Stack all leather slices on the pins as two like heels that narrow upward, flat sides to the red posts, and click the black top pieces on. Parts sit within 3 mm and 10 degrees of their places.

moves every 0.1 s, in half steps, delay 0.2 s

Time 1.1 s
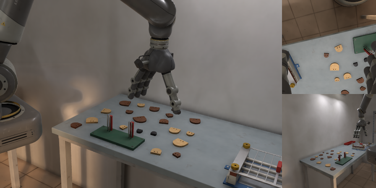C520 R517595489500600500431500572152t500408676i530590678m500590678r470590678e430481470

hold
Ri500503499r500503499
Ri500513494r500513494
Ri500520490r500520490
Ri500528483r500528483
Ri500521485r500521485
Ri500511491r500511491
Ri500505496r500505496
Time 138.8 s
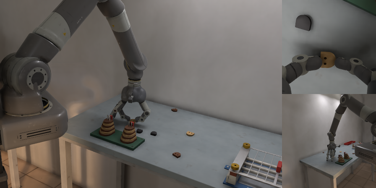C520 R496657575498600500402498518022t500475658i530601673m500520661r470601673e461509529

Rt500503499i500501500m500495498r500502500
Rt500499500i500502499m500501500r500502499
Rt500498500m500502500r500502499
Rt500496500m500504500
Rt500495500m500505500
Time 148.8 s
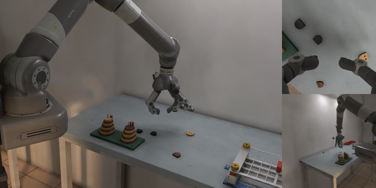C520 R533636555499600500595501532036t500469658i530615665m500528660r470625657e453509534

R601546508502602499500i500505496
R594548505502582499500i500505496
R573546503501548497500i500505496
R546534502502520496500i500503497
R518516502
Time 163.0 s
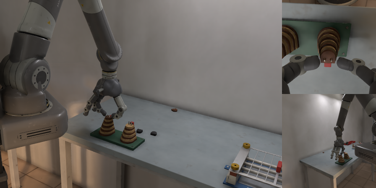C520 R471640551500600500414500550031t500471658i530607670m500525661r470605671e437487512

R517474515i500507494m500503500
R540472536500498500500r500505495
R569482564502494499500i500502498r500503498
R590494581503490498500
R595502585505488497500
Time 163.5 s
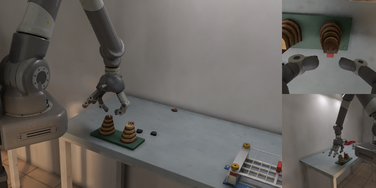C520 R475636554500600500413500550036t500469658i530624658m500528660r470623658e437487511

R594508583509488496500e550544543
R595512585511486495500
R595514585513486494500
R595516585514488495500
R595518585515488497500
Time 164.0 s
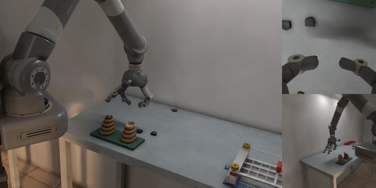C520 R501637578502600505408500540037t500469658i530624657m500529660r470625657e450498523

R595520585513486498500e564572529
R594522583513486498500
R591524583512488496500
R585524573509490496500
R568522563506492498500
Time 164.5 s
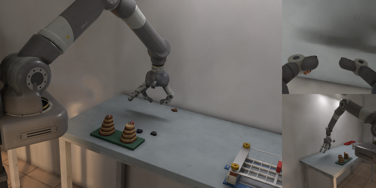C520 R527642601502599516404498528037t500469658i530624657m500529660r470625657e468518532

R558520552504494499500
R553518548503494498500
R546522541
R536522534
R521514520
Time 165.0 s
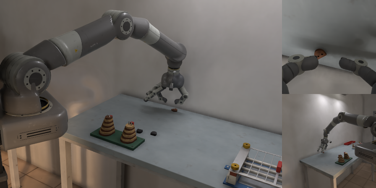C520 R545648618501598520402497520037t500469658i530624657m500529660r470625657e480544538

R509504506
hold
hold
hold
hold
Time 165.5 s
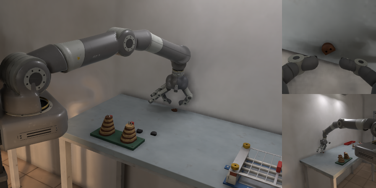C520 R550651622502598520402498520037t500469658i530624657m500529660r470625657e482557540

R499524498500498500500
R499546498
R500546500
R500528500t500505500m500496500
R499514498t500513500m500488500
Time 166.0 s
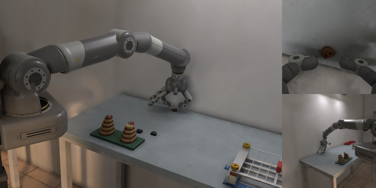C520 R550656622502598520402498519037t500469658i530624657m500529660r470625657e483560540

R500508500m500488500
R500502500t500510500m500494500
R500500500t500497499m500496497
Rt500498498i500496504m500492495r500497503
Rt500499497i500493506m500489493r500493506
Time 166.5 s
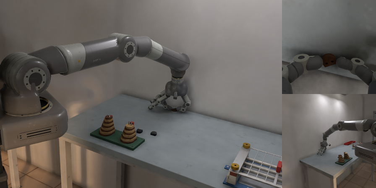C520 R550660622502598521402498519023t500477659i530624657m500524663r470625657e483563540

Rt500502498i500493506m500491496r500493506
Rt500505498i500492506m500491497r500492506
R500498500i500492506m500492497r500492506
R499484498i500492506r500492506
R499466496i500492506r500492505
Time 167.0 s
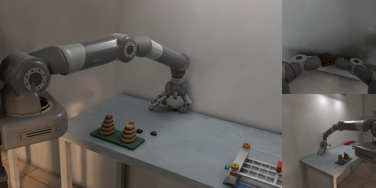C520 R550660622502598521402498519024t500473658i530619662m500521660r470617663e483563540

R490444482i500492505r500492505
R477428467i500492505r500493504
R468436454500510500500i500492505r500493504e473380482
R462464446500526500500i500493504r500494503
R460482443498534501500
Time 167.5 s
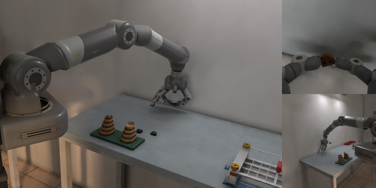C520 R548649618502598521402498519024t500474658i530607670m500521660r470605671e481547538

R459498438498540501500r500496502
R457530430498550501500i500497501r500496502
R457554438498550501500
R474556462498534501500i500497501
R491548484501518504500i500496501r500498500
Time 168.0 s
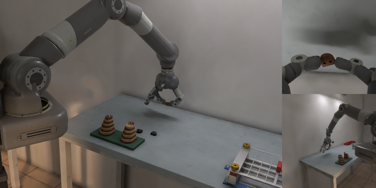C520 R537646602509598519414498552024t500474658i530599674m500521660r470598675e471523534

R499540496507506510500
R501530497511500512500
R503518498511500512500
R502512499506500508500t500503499m500495498
R500506500502498503500t500501500m500499500
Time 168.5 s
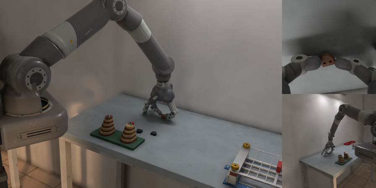C520 R534658597507597522425491565024t500474658i530595676m500521660r470594676e474525533

Rt500499500i500499501m500501500
Rt500497500m500503500
Rt500495500m500504500
Rt500493500i500505498m500508500r500505498
Rt500497500i500516491r500517491
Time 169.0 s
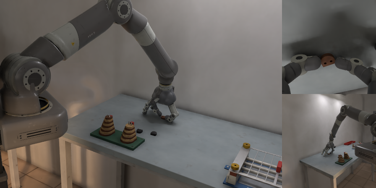C520 R534659597503597525425486565025t500473658i530596676m500522661r470595676e477526530

Ri500516491r500520489
Ri500521486r500519488
Rr500514490
Ri500510492r500509492
Ri500505496r500505495
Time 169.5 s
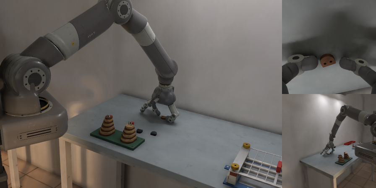C520 R534659597503597525425486565038t500468658i530614666m500529661r470614665e477526530

Rr500502498
Rr500503497
Rr500503497
R500492500499504498500t500501500m500498499r500505496
R500474500497512495500t500503499i500499501m500495498r500504496e468482517
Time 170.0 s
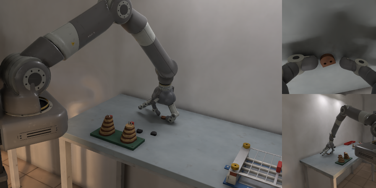C520 R534659597503597525425486565038t500468658i530625657m500529661r470620661e477526530

R498462501494528495500t500501500i500500499m500499499r500506495e446476530
R495468503491558497500t500502499i500499501m500497499r500503497
R498476504487580499500t500499500i500501499m500500501r500504496
R499478506487592502500t500501500i500502498m500497500r500502498
R501478504486596505500t500502501i500502498m500500501r500504496
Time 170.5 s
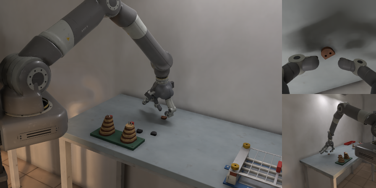C520 R534653597512598517450492586033t500470657i530622660m500526659r470621660e467523537

R501478502490600510500t500502500m500498500r500504496
R502478503495602511500i500504496m500501500r500505496e482550537
R504478502500604510500m500501500e494544526
R504480502504604509500e503534515
R506490501508604509500i500504496r500504496e510530510
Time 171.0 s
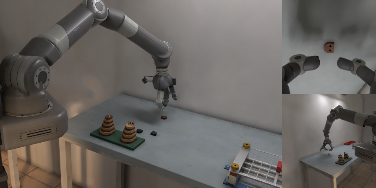C520 R534646597510599496541499591030t500472658i530622660m500525660r470621661e453532551

R507504500510604508500e508530509
R506516501508604504500i500503497
R503522501506602501500r500504496
R502524499504586499500
R502524499503562501500
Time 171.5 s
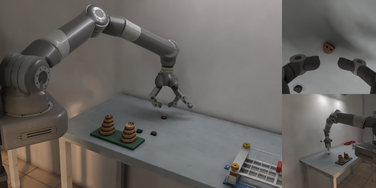C520 R535646598500600499599500514031t500472658i530622660m500526660r470622660e454542554

R502516499500534500500
R502506499500512500500
Ri500503497
R500500500
R500502500
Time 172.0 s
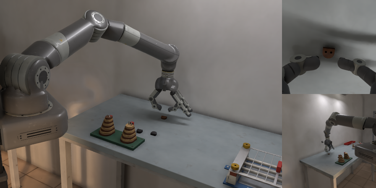C520 R535651598500600500597500474031t500472658i530621660m500526660r470622660e453547556

R498520501500506500500i500503497
R497540499500512500500
R497546499500510500500
R500534500t500502500i500505495m500498500r500503497
R500518500t500505500m500495500e496516505
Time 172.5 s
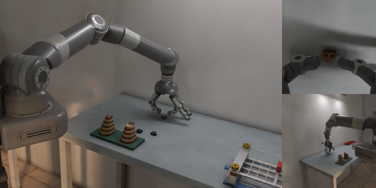C520 R535656598500600500595500469031t500472658i530619662m500526660r470622660e453549557

R500506500
Rm500495500
R502498499t500503500m500495500
Rt500499500m500499499
Rt500501499i500503497m500496498r500502498
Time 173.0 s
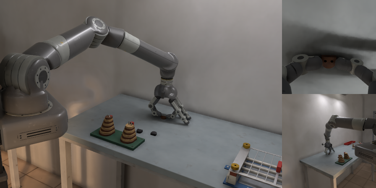C520 R535660598500600500595500468022t500476658i530619662m500521660r470621660e453553558

Ri500502498m500497498r500500499
Rt500503499i500501499m500495499r500499501
R499498498i500501499m500494498r500499500
R499486498t500504498i500501499r500499500
R498468497500502500500t500505498i500501499m500492497r500499501
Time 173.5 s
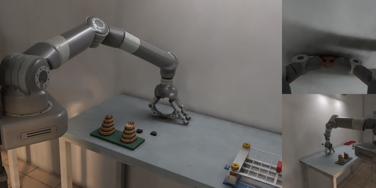C520 R535660598500600500595500468020t500476658i530617664m500519660r470618663e453553558

R489438484500504500500t500506497i500501499r500493505
R478414464500504500500t500507497i500501499m500491496
R463412443500506500500i500501499m500490495r500496503
R450424425498510501500t500508497i500501499m500489495r500495503
R443440411498510501500i500501499m500488494r500495503e434416478
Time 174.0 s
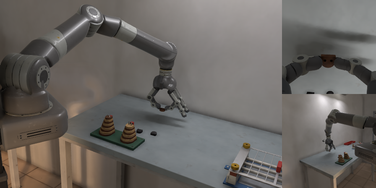C520 R532645592500600501594500466020t500476658i530612667m500519660r470611667e448542557

R438454404498508501500e434424475
R436468401498508501500t500509495i500502498m500486493r500494503
R435476399497510502500t500510495i500502498m500485493r500494503
R434486398497510502500m500484492r500493504
R433494396498510501500t500511495i500503498r500494503e455448463
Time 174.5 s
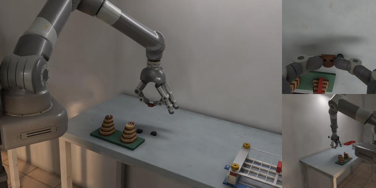C520 R515632567501600501590500457020t500476659i530607671m500519660r470604671e431518550

R434504398498508501500t500511494r500494503e459458465
R437514402497508502500
R452522424
R470528450i500502498m500483491r500498501
R486522476
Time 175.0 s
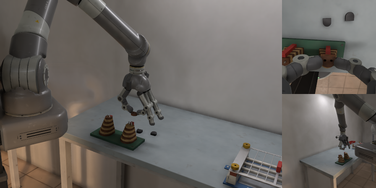C520 R498632540500600501587500450020t500476659i530606672m500519660r470596675e420504539

hold
hold
hold
hold
R499502498
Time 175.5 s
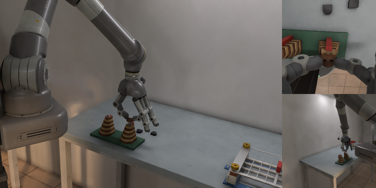C520 R495636536500600500587500450020t500476659i530602674m500519660r470595676e420503538

R501504497
R502506499
R500506500
R500508500
R500510500
R500510500
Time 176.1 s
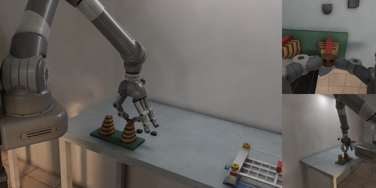C520 R495637536500600500587500450020t500476659i530602674m500519660r470595676e421503538

R499510498
R499512498
R500512500
R502508499t500506497i500504498m500490496
Rt500501500i500501500m500499500
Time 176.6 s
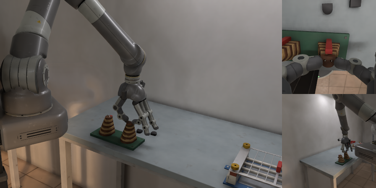C520 R495640536500600500587500450020t500476659i530602674m500519660r470595676e422505540

Rt500498500m500501500
Rt500497500m500503500
Rt500495500m500505500
Rt500495500i500506496m500506500r500507497
Rt500497500i500508495r500517491
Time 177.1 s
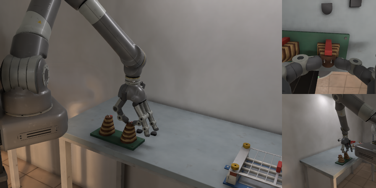C520 R495641536500600500587500450022t500475659i530601675m500520660r470595676e423505540

R500498500i500514490r500522486
R501492504t500502500i500519486m500499500r500519487
R505478514r500513490
R517474535500498500500i500513490r500508494
R532486568500494500500i500506495
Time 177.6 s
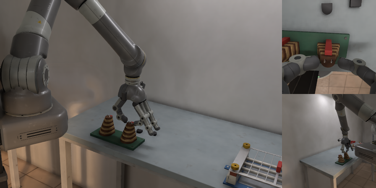C520 R495640536500600500587500450031t500471658i530610669m500526660r470616664e422505540

R539516587500492500500i500505496r500502498
R538550583500490500500i500505496e525562551
R528564561502492499500r500502498
R514558531502494499500t500500499i500503497r500504496
R504540509r500504496
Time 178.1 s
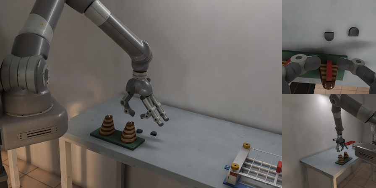C520 R503642553499600499589500455028t500473659i530622660m500524660r470622659e425513547

R500518500i500503497
Rr500504496
R500500500i500504496r500503497
hold
R502510499
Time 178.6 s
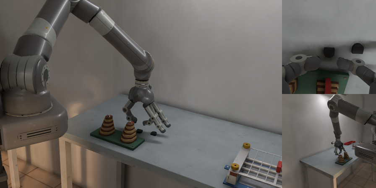C520 R505650558500600500591500458028t500473658i530622660m500524660r470622660e428520551

R501532497i500504496
R499544498r500503497
R500538500
R500524500t500505500i500503497m500495500r500504496
hold
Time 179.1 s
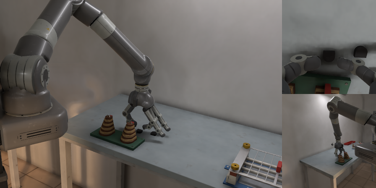C520 R505656557500600500590500457028t500473658i530622659m500524660r470621661e430523553

R500502500m500495500
Rt500503500m500495500
Rt500498500m500499499
Rt500501499i500502498m500495497r500503497
Ri500500499r500501499
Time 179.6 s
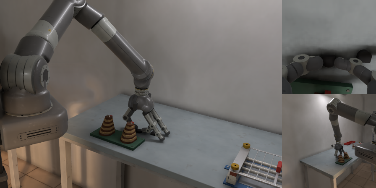C520 R505659558500600500591500457019t500477658i530621660m500520661r470620661e432525554

Rt500503498i500499500m500495498
Rt500503499m500496499r500501499
R501494497i500502498r500501499
R501480497t500504499i500503498m500495499r500500499
R498456494t500505498i500503498m500494498r500500499
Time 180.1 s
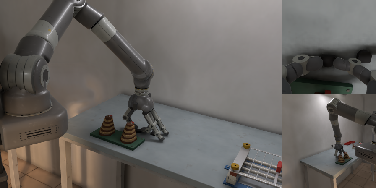C520 R505659558500600500591500457018t500477657i530615665m500518659r470618663e431525554

R491426484500504500500i500502498m500493497r500501499e470456477
R486410469500506500500t500506497i500500499m500491496r500502498
R477410450500508500500i500499501m500490496r500503498
R472424435498508501500t500507497i500493504m500489495r500502498
R465444425498508501500
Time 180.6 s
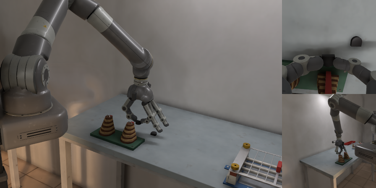C520 R503645554500600500589500455017t500477658i530616664m500518660r470612667e426515548

R468474432498506501500t500508496i500497502m500488494r500500499
R480506453498504501500t500509496m500487494r500494504
R491520477i500505496m500486493r500492505
R497514492t500510495r500492505
Ri500503498m500484492r500493504
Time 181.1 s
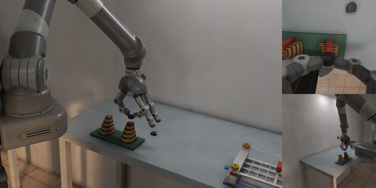C520 R496633537501600501586500450017t500477658i530607671m500518661r470612667e420501536

Rt500511494i500503498m500484491r500493504
Ri500503498r500493503
hold
R500502500i500502499r500495502
R501504497
